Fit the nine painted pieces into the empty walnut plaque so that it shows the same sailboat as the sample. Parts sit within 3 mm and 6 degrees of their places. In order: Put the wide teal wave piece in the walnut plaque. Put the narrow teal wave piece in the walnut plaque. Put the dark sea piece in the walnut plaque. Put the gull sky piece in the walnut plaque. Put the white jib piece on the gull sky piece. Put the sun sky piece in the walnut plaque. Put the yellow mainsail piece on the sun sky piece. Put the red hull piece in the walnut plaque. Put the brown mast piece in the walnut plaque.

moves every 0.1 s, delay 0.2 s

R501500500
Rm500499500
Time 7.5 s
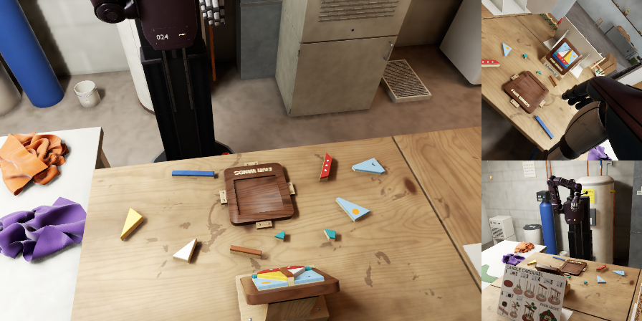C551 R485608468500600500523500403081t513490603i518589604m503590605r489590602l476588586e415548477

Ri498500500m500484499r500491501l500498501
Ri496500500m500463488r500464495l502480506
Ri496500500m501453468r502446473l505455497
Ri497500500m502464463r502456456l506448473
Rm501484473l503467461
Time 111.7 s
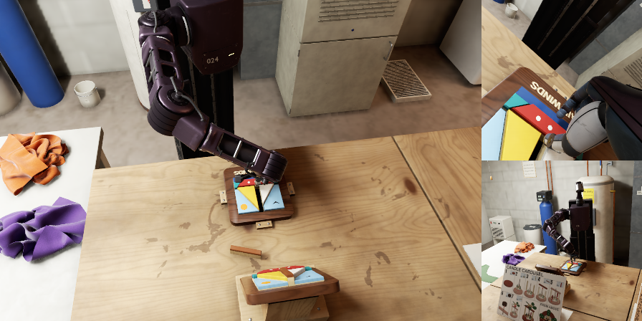C551 R512698399499600500487500599015t513520605i513557605m505538553r491536547l482535543e462626392

Rm500501504r500499506l501498503
R500499501m500501503l501500504
Rm500500502r500499504
Rm500500502r500500502
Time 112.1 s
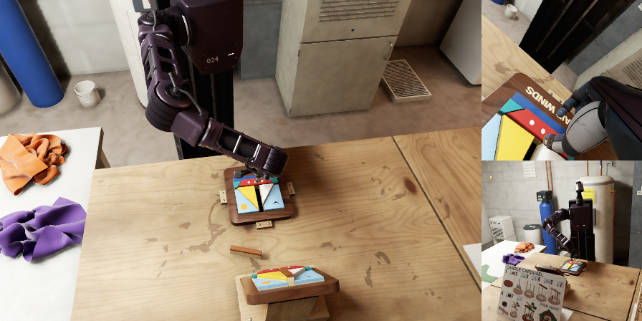C551 R512694399499600500487500599016t513519605i513559605m505538558r491534552l482532547e461623392

Ri500501500l500500501
Rt499493501i500509501m499500510
Rt499483501i502519501m499507527
Rt500475500i506525500m498530542
Rt500477498i505518499m500550534
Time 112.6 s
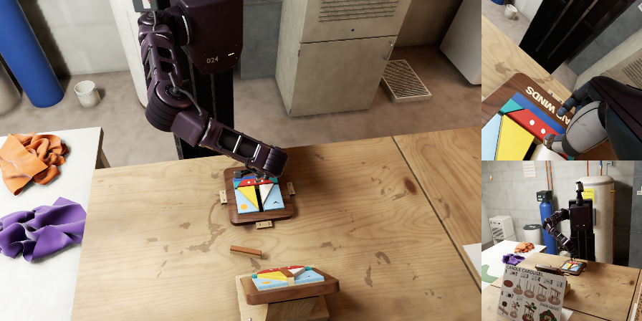C551 R512694399499600500487500599019t513518605i513561606m505537562r491534555l482533550e461623392

Ri503511498m501539518
Ri503505498m501524502
Rt500497499i502503499m501511499
hold
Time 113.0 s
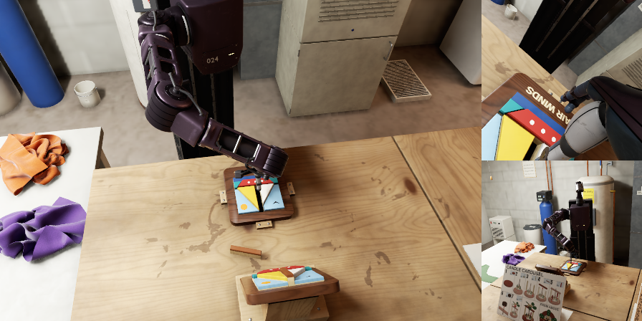C551 R512694399499600500487500599078t512492604i518586605m504579606r491534555l482533550e461623392

R501499500500502500500t500511501i501489500m500488500
R500499499500504500500t500516501m500488500
R499500496500511500500t500515501i500489500m500488500
R499500491500519500500t500511500i500490500m500488500
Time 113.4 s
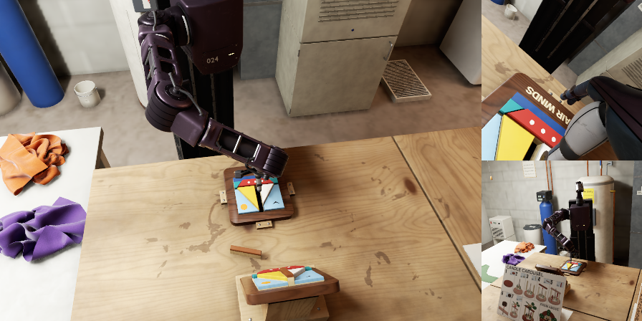C551 R512694399499600500488500599081t512492604i520585606m505587605r491534555l482533550e461623392

R498499487499527500500t500512500i500488500m500488500e479499496
R497499484499533500500t500513500i500489500m500488500e474497496
R497499482500537499500t500511500i500489500m500489500e468500497
R497499480500539499500t501503499i500498499m500497499e467502498
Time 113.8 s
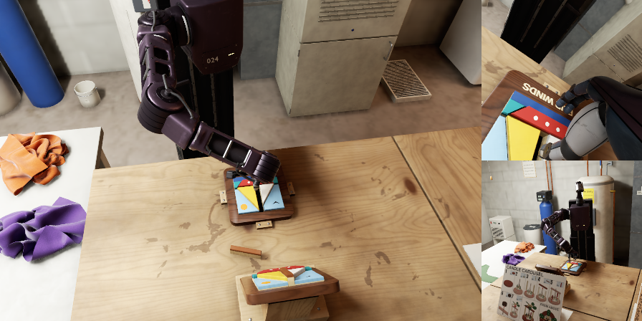C551 R511694395498600500512500599047t512509605i520569606m505569605r491534555l482533550e456623391

R497500480500539500500t500502500i500496500m500496500e469501499
R497499480500539500500t500503499i500497499m500498499e469502500
R497499481500539500500t501509498i499493499m500495499r500500498l500500498e471500501
R497499481499539500500t500501500i500499500m500499500r500499500l501500500e476495502
